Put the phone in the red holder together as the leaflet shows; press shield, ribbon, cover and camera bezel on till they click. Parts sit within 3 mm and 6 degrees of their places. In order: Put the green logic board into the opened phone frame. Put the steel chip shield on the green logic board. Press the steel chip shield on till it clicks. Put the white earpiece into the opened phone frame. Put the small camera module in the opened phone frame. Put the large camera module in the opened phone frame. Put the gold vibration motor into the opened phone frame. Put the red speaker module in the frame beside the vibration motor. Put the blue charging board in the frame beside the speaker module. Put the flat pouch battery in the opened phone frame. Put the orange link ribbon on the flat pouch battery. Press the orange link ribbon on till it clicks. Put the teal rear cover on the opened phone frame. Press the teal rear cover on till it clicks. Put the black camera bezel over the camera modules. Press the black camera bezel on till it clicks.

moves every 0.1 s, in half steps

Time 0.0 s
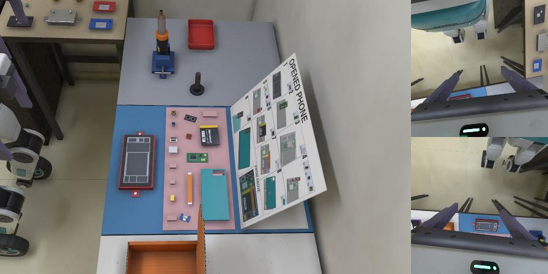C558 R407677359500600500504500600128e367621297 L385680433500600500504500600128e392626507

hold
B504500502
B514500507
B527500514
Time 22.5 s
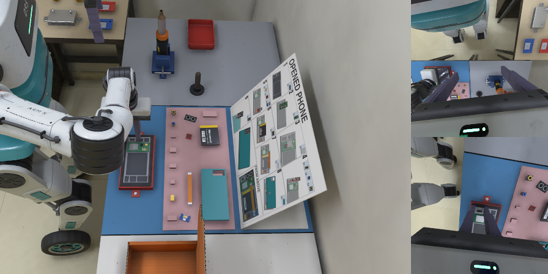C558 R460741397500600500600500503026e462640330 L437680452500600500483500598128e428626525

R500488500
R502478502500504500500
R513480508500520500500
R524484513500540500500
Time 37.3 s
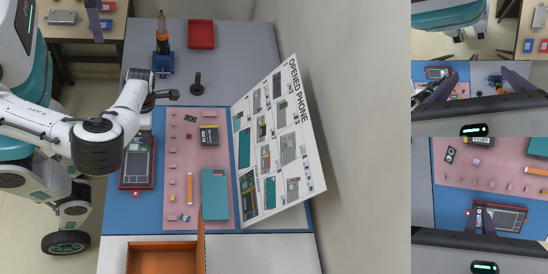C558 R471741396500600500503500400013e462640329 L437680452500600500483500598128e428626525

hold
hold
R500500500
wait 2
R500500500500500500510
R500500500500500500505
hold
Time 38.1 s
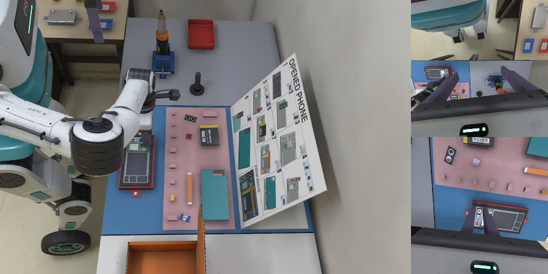C558 R471741396500600500503500400023e462640329 L437680452500600500483500598128e428626525

hold
hold
hold
R500494500
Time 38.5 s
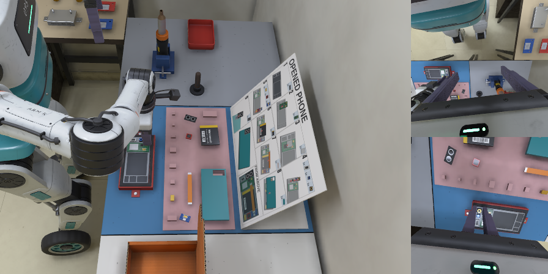C558 R471741396500600500503500400018e462640329 L437680452500600500483500598128e428626525

R500484500
R506478485
R518480456e479484461
R530486429e467490441
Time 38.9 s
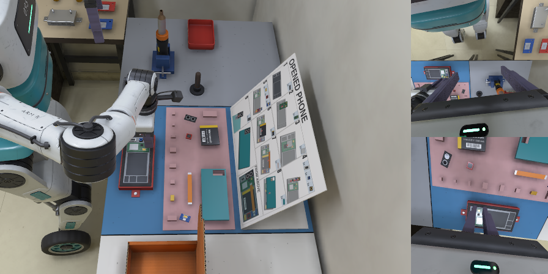C558 R474737390500600500503500400018e460638325 L437680452500600500483500598128e428626525

R538492410e457500428
R541498401e453504429
R542502399e452508435
R543506401e453520441
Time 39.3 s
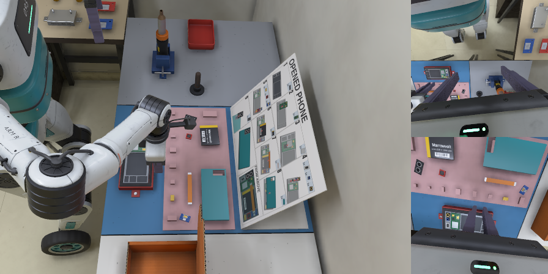C558 R482736371500600501503501400018e449639309 L437680452500600500483500598128e428626525

R544514399e456526450
R536520412e467526463
R527524437e482516482
R515520464
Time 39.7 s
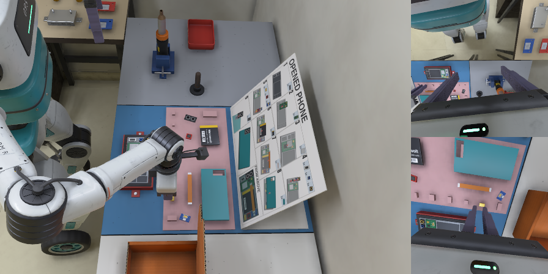C558 R490741351499600500503500400018e442644301 L437680452500600500483500598128e428626525

R506510487
hold
hold
hold
hold
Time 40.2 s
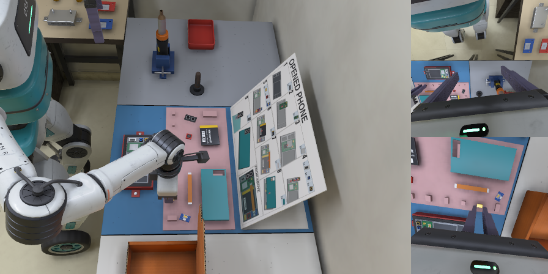C558 R490742350500600500503500400018e442644301 L437680452500600500483500598128e428626525

R510502501500498500507
R516504502
R512504502
hold
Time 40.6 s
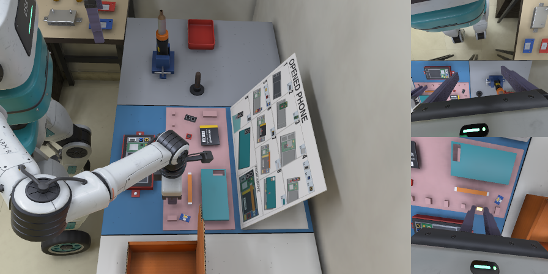C558 R493742350500600500504500400025e443644302 L437680452500600500483500598128e428626525

R500504500
R500506500
R500510500
R500512500
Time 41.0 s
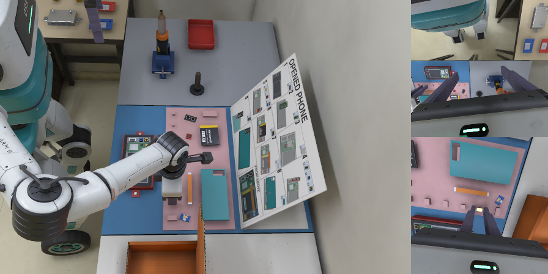C558 R492744350500600500504500400025e444645303 L437680452500600500483500598128e428626525

hold
R500502500
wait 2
R500500500500500500486
hold
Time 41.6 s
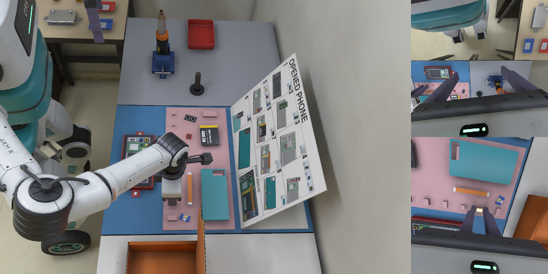C558 R492745350500600500504500400025e444645303 L437680452500600500483500598128e428626525

hold
hold
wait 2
R500494500
R500482500
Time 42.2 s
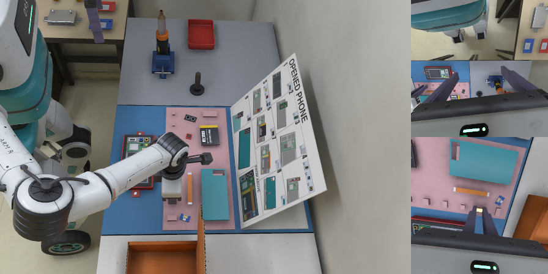C558 R492744350500600500504500400017e444645303 L437680452500600500483500598128e428626525

R487472504
R466466512
R443470521
R422480528
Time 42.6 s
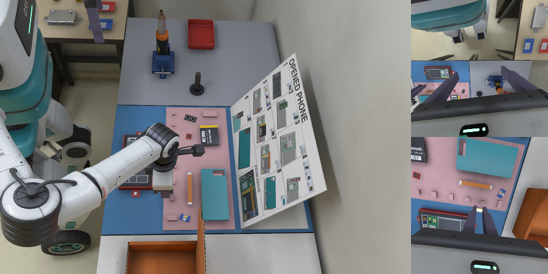C558 R485738353500600500504500400017e440643299 L437680452500600500483500598128e428626525

R409490532
R405496534500502502500e482496485
R413504533
R428514529e497516496
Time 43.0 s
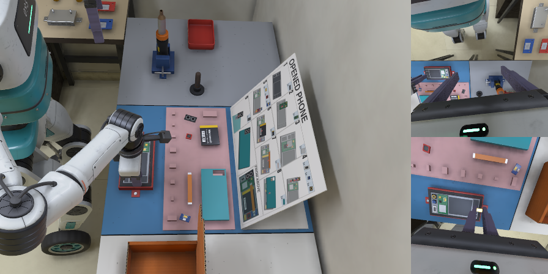C558 R466736360501600500503500400017e436643297 L437680452500600500483500598128e428626525

R449520517e497522494
R479518507502500500500
R496514501
hold
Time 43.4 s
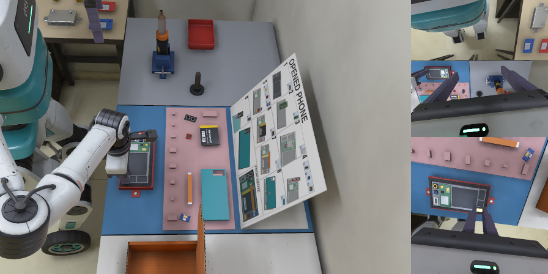C558 R459740363500600500503500400017e436647296 L437680452500600500483500598128e428626525

hold
hold
hold
R502502500
R502504500
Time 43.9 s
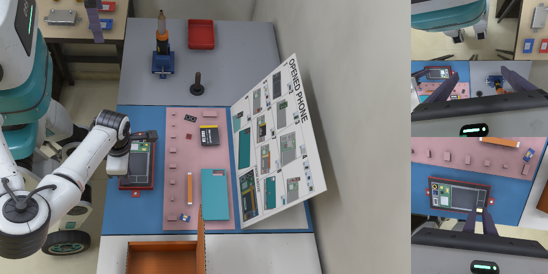C558 R459740363500600500503500400017e436647296 L437680452500600500483500598128e428626525

R500504500
R498504500
R500506500
R500504500
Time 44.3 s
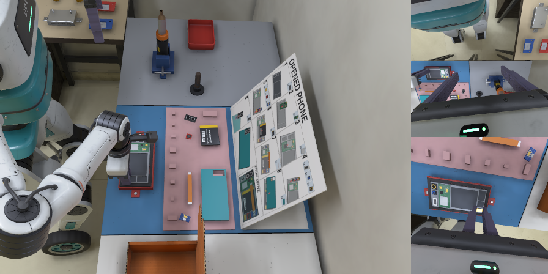C558 R459741363500600500503500400017e436647296 L437680452500600500483500598128e428626525

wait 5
R498502500
hold
hold
R500502500500500500510
R500502500500500500508
hold
hold
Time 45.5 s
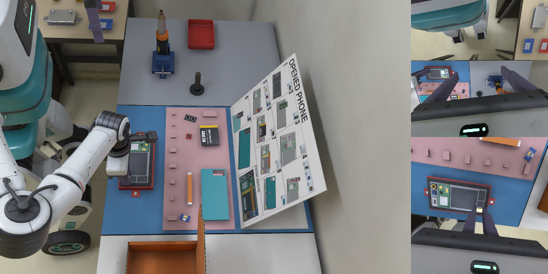C558 R459742363500600500503500400018e436647296 L437680452500600500483500598128e428626525

hold
hold
R500496498
R500484498
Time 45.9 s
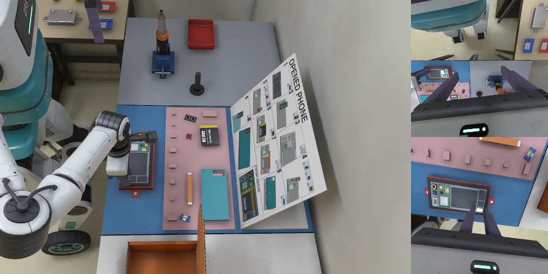C558 R459741363500600500503500400025e436647296 L437680452500600500483500598128e428626525

R513476512500502500500
R534478533500506500500
R554484552500508500500
R568492566500510500500
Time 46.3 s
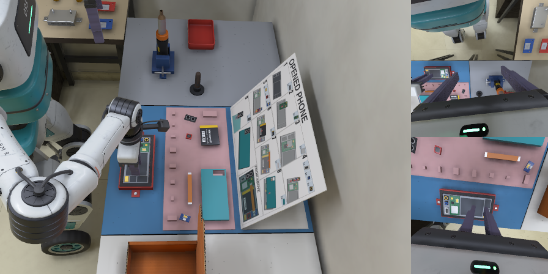C558 R468737371500600500498500400025e443645302 L437680452500600500483500598128e428626525

R577496573500512500500e572486578
R579498575500512500500
R579500575500512500500
R577506573500512500500
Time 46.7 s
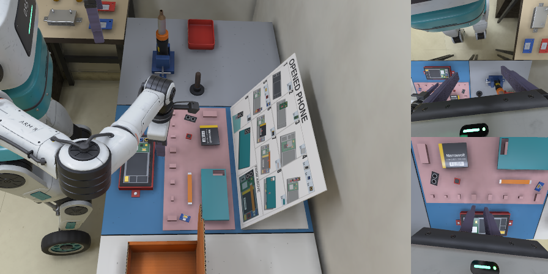C558 R485737387499600499489499401025e458644320 L437680452500600500483500598128e428626525

R577508573502512498500
R577512573502510498500
R568518564500508498500
R549524545
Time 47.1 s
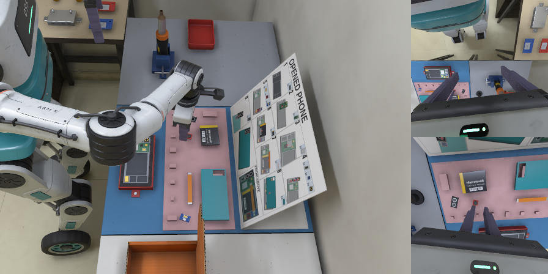C558 R501740402499600500482499402025e466648338 L437680452500600500483500598128e428626525

R529520524501502496500
R513510508
hold
hold
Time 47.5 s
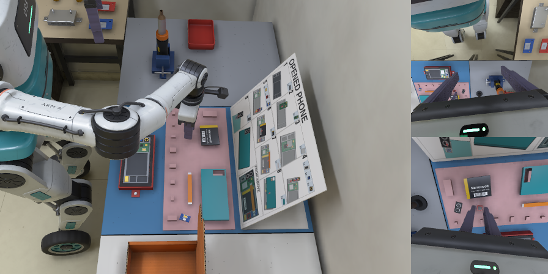C558 R503742404500600500481500402025e467650343 L437680452500600500483500598128e428626525

hold
R500500498
hold
R500500498
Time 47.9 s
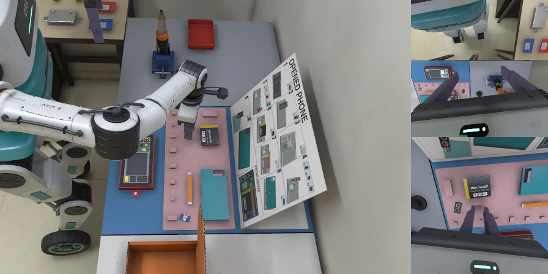C558 R503742404500600500481500402025e467650343 L437680452500600500483500598128e428626525

hold
hold
hold
R500488500
R500476500500496500500
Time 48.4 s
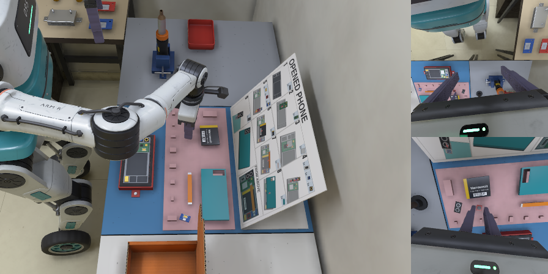C558 R503740404500600500481500402025e467649342 L437680452500600500483500598128e428626525

R500482500500480500500
R498498500500462500500
R500504500500446500500e501498504
R500504502500438500500
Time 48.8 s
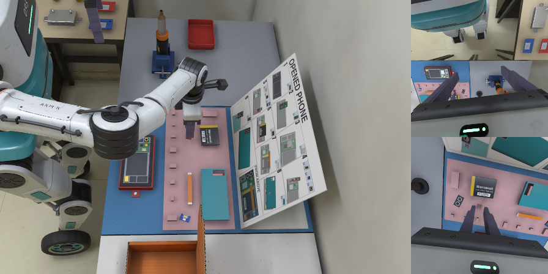C558 R503739404500600500508500400025e467648342 L437680452500600500483500598128e428626525

R500504502500434500500
R500506500500434502500
R500504500500434500500
R498504502500434500500
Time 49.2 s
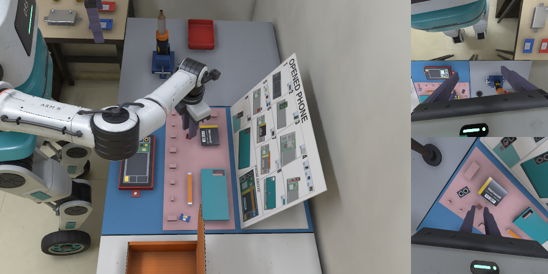C558 R503740404500600500560500420025e467649342 L437680452500600500483500598128e428626525

R500504500500434500500
R500504500500434500500
R500504500500434500500
R500506500500436500500
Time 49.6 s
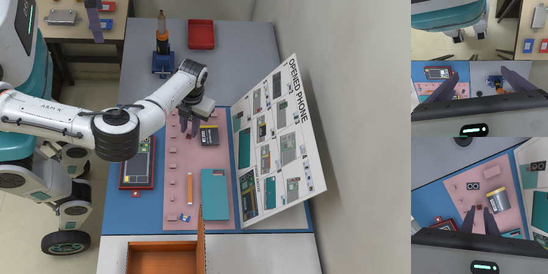C558 R503741404500600500589500454025e467650342 L437680452500600500483500598128e428626525

R500506500500448500500
R500504500500464500500
R500502500500482500500
hold
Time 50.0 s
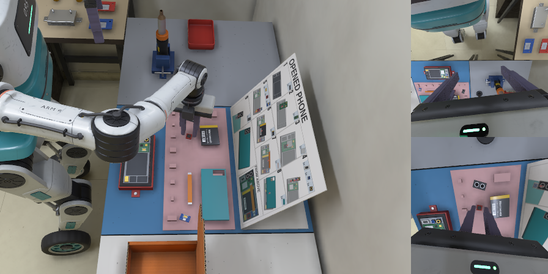C558 R503742404500600500598500481025e467651342 L437680452500600500483500598128e428626525

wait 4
R500500502
hold
hold
hold
